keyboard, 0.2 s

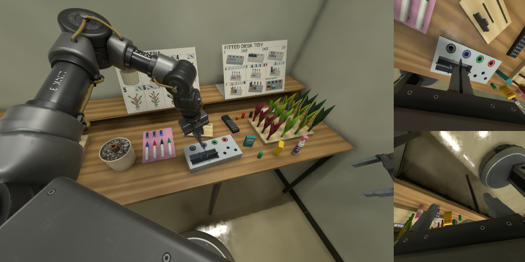R 610 496 225, -39 91 16, -37 0 -93, 110. L 5 473 407, 17 98 6, 87 -18 46, 3. Base. Head 22 47. Camera 629, 0 73 68, 100 0 0

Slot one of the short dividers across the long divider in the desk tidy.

L> d2 f28 s18 i1 e6 l1 x3
